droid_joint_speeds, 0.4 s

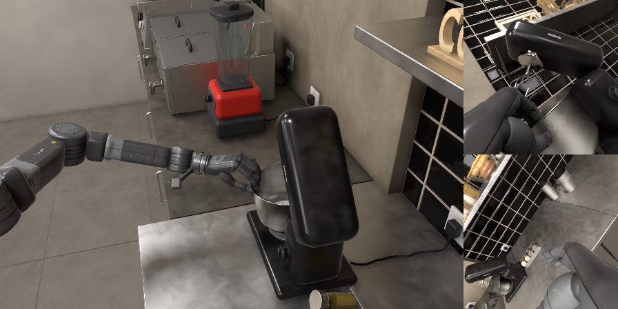R joints 85 36 -23 111 -85 88 -66, 383 -71 1364, -15 96 -24, 91 4 -42, 96, tips 15 -12 123, 21 106 124, 4 106 125, -13 107 122, -28 104 102. L joints 109 119 -120 82 27 25 52, 333 730 1016, 77 18 -61, -60 -12 -79, 3, tips 16 -33 123, 19 -52 124, 4 -50 123, -13 -49 120, -28 -63 109. Torso joints 310. Camera 771 -55 1717, -45 70 -55, 85 52 -4

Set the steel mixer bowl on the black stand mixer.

[0.00, 0.00, 0.00, 0.00, 0.00, 0.00, 0.00, 0.00, 0.000, 0.000, 0.000, 0.000, 0.000, 0.000, 0.000, 0.000, 0.000, 0.000, 0.000, 0.000, 0.000, 0.000, 0.000, -0.02, 0.00, 0.01, 0.00, 0.02, 0.00, -0.01, 0.88, -0.001, 0.030, 0.005, 0.009, -0.023, 0.006, 0.000, -0.012, 0.003, 0.000, -0.017, 0.003, -0.002, -0.010, 0.000, 0.000]
